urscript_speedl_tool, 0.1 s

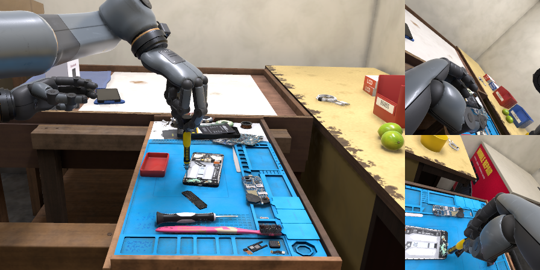R -21 223 650, 6 100 -2, 83 -6 -55, 4, tips 16 35 123, 24 55 124, 6 56 124, -14 43 56. L -231 202 741, 100 6 -6, -6 5 -100, 42, tips 17 -17 124, 26 -76 124, 6 -75 124, -13 -41 66. Camera 353, 1 36 93, 100 -3 0

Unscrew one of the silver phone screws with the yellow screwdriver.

speedl(in_tool([0.014, 0.007, 0.001, 0.02, 0.15, -2.08]), a=5) # right
rq_move(255) # right
set_thumb([0.000, 0.000, 0.000]) # right
set_index([0.000, 0.000, 0.000]) # right
set_middle([0.000, 0.000, 0.000]) # right
set_ring([0.000, 0.000, 0.000]) # right
speedl(in_tool([0.000, -0.003, -0.001, 0.00, 0.00, 0.00]), a=5) # left
rq_move(144) # left
set_thumb([0.000, 0.000, 0.000]) # left
set_index([0.000, 0.000, 0.000]) # left
set_middle([0.000, 0.000, 0.000]) # left
set_ring([0.000, 0.000, 0.000]) # left
